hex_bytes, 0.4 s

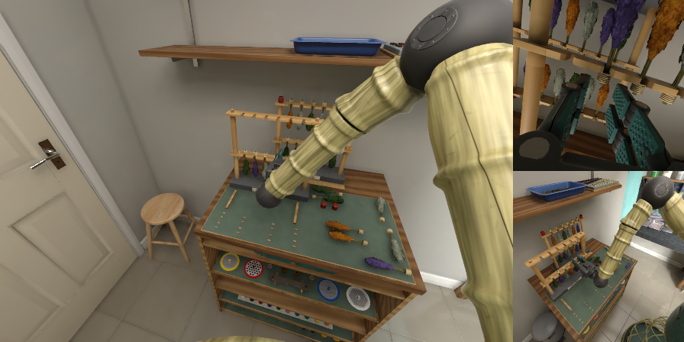R 118 433 670, 34 0 94, -94 0 34, 32. Camera 648, 0 60 80, 100 0 0

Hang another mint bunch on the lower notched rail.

80A77764D94E98594EB6B
